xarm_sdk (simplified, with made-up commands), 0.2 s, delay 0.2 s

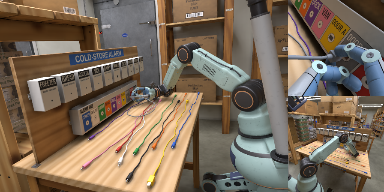R 603 -129 65, 65 76 1, 76 -65 7, 20, tips 0 28 102, 13 -2 142, -12 -4 140. Base. Camera 103 909 371, 37 -89 -26, -93 -36 -8
arm.set_servo_cartesian([602.5, -129.5, 65.0, 82.9, -85.7, 146.4])
arm.set_gripper_position(120)
arm.move_thumb(0.0, 28.4, 102.1)
arm.move_index(13.2, -1.7, 142.2)
arm.move_middle(-11.8, -3.8, 140.2)
base.move(0.0, 0.0, 0.0)

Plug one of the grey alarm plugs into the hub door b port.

arm.set_servo_cartesian([606.0, -130.3, 65.1, 76.7, -85.9, 150.4])
arm.set_gripper_position(106)
arm.move_thumb(0.0, 28.3, 102.2)
arm.move_index(-9.2, -3.3, 130.6)
arm.move_middle(11.8, -4.3, 126.0)
base.move(0.0, 0.1, 0.0)
